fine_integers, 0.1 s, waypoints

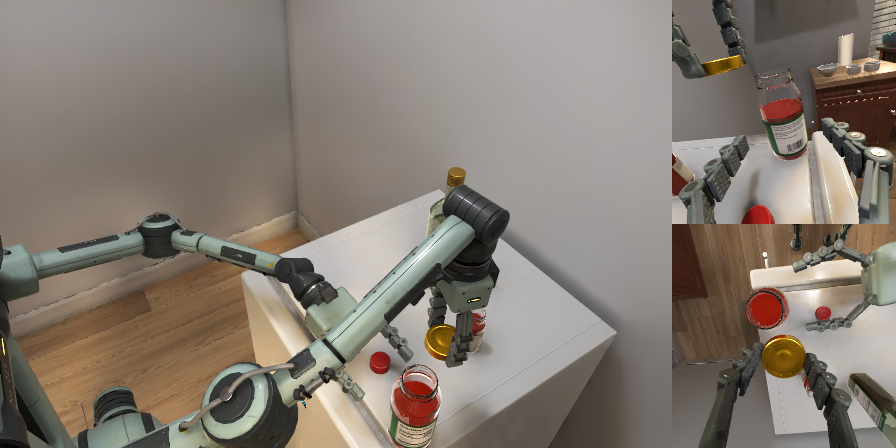R 700 -300 195, 0 0 -100, 31 95 0, 59. L 627 -253 90, 15 -96 -23, -99 -16 1, 100. Camera 317 -608 832, 39 64 -66, 85 -52 0
70046,-29983,19477,4969,30987,52,5890,62725,-25264,9004,15101,-12809,11890,9992

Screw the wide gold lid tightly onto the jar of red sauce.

70021,-29973,19478,4988,30980,43,4770,62952,-26332,8426,15217,-12824,11758,9994
